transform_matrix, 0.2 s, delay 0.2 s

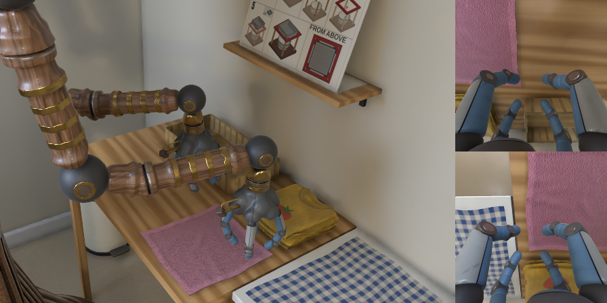R 569 -372 88, -1 0 -100, 63 77 0, 69, tips 0 -44 179, 44 0 179, 0 44 179, -44 0 179. L 566 -62 105, 12 2 -99, -79 61 -8, 69, tips 0 45 179, 45 0 179, 0 -44 179, -44 0 178. Base. Camera -43 -1222 998, 45 73 -52, 87 -50 5
right matrix: -0.773 0.635 -0.006 0.569 0.635 0.773 0.002 -0.372 0.006 -0.002 -1.000 0.088; gripper: 0.069; thumb: 0.000 -0.044 0.179; index: 0.044 0.000 0.179; middle: 0.000 0.044 0.179; ring: -0.044 0.000 0.179
left matrix: -0.607 -0.786 0.115 0.566 -0.790 0.613 0.025 -0.062 -0.090 -0.076 -0.993 0.105; gripper: 0.069; thumb: 0.000 0.045 0.179; index: 0.045 0.000 0.179; middle: 0.000 -0.044 0.179; ring: -0.044 0.000 0.178
base: 0.000 0.000 0.000

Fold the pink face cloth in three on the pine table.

right matrix: -0.773 0.635 -0.005 0.570 0.635 0.773 0.002 -0.371 0.005 -0.002 -1.000 0.089; index: 0.045 0.000 0.179
left matrix: -0.634 -0.773 0.001 0.544 -0.773 0.634 0.004 -0.108 -0.004 0.001 -1.000 0.089; thumb: 0.000 0.044 0.179; index: 0.045 0.000 0.178; ring: -0.045 0.000 0.179
